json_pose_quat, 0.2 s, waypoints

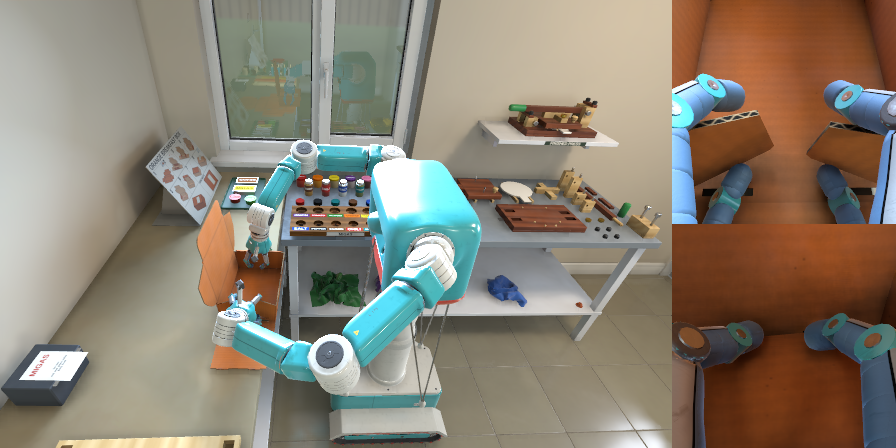R 524 -59 28, 14 -10 -99, 67 -72 17, 36, tips 0 -25 123, 25 0 123, 0 24 123, -24 0 123. L 524 157 36, -3 -82 -58, -71 -39 58, 64, tips 0 39 123, 38 0 123, 0 -39 123, -40 0 123. Base. Camera 331 896 877, -7 -81 -58, -100 4 5
{"right": {"position": [0.524, -0.059, 0.028], "rotation": [0.072, 0.927, 0.364, 0.047], "gripper": 0.036, "thumb": [0.000, -0.025, 0.123], "index": [0.025, 0.000, 0.123], "middle": [0.000, 0.024, 0.123], "ring": [-0.024, 0.000, 0.123]}, "left": {"position": [0.524, 0.157, 0.036], "rotation": [0.429, 0.816, -0.350, 0.166], "gripper": 0.064, "thumb": [0.000, 0.039, 0.123], "index": [0.038, 0.000, 0.123], "middle": [0.000, -0.039, 0.123], "ring": [-0.040, 0.000, 0.123]}, "base": [0.000, 0.000, 0.000]}

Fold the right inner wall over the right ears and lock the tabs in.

{"right": {"position": [0.535, -0.059, 0.034], "rotation": [0.080, 0.922, 0.362, 0.115], "gripper": 0.038, "middle": [0.000, 0.026, 0.123], "ring": [-0.026, 0.000, 0.123]}, "left": {"position": [0.523, 0.157, 0.022], "rotation": [0.433, 0.817, -0.346, 0.161], "gripper": 0.092, "index": [0.038, 0.000, 0.124], "middle": [0.000, -0.067, 0.121], "ring": [-0.046, 0.000, 0.124]}}
